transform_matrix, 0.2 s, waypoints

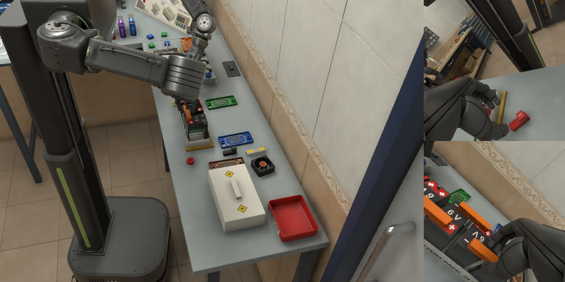R 351 -4 1022, 0 0 -100, 97 24 0, 23, tips 13 22 105, 20 57 105, 6 57 105, -8 34 56, -18 33 50. L 342 255 992, 0 0 -100, 55 83 0, 31, tips 12 -18 105, 20 -61 105, 6 -62 105, -9 -33 55, -18 -33 49. Base. Camera 452 -1049 1886, -1 72 -69, 100 2 1
right matrix: -0.242 0.970 0.002 0.351 0.970 0.242 -0.001 -0.004 -0.002 0.001 -1.000 1.022; gripper: 0.023; thumb: 0.013 0.022 0.105; index: 0.020 0.057 0.105; middle: 0.006 0.057 0.105; ring: -0.008 0.034 0.056; little: -0.018 0.033 0.050
left matrix: -0.832 0.555 -0.001 0.342 0.555 0.832 -0.001 0.255 0.000 -0.002 -1.000 0.992; gripper: 0.031; thumb: 0.012 -0.018 0.105; index: 0.020 -0.061 0.105; middle: 0.006 -0.062 0.105; ring: -0.009 -0.033 0.055; little: -0.018 -0.033 0.049
base: 0.000 0.000 0.000

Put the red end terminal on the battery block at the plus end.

right matrix: -0.242 0.970 0.001 0.351 0.970 0.242 -0.001 -0.004 -0.002 0.001 -1.000 1.017; gripper: 0.013; thumb: 0.013 0.027 0.105; index: 0.020 0.052 0.105; middle: 0.006 0.052 0.105; ring: -0.009 0.033 0.056
left matrix: -0.837 0.547 -0.002 0.339 0.547 0.837 -0.002 0.257 0.000 -0.003 -1.000 0.972; thumb: 0.013 -0.018 0.105; ring: -0.008 -0.034 0.054
